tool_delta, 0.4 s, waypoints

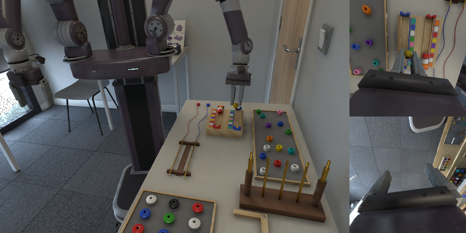R -534 316 739, 0 100 0, 100 0 -3, 94. L 222 421 832, -12 95 -30, -93 0 38, 21. Base. Camera 519, -4 49 87, 100 8 0

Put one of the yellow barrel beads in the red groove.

R500500500500500500500 L513555511504542491497 B500500500
